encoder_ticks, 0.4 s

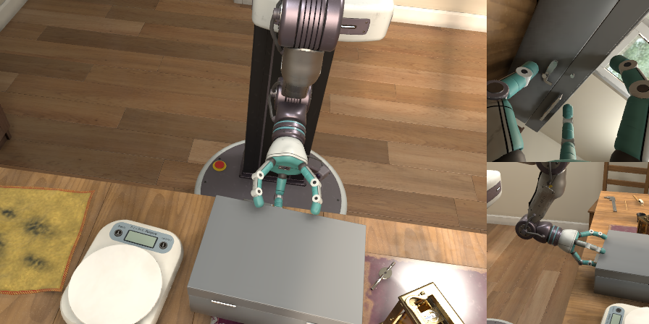R joints -1 86 123 -103 -4, 494 6 79, 96 1 -27, 27 7 96, 84, tips 0 -44 123, 50 29 124, -39 22 123. Torso joints 665. Camera 949 -30 703, -66 -5 -75, -13 99 5
2040,3029,3448,872,2005,84,0,-44,123,50,29,124,-39,22,123,665

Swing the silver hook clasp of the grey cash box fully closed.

2041,3022,3444,884,2004,85,0,-44,123,50,29,124,-39,23,123,665
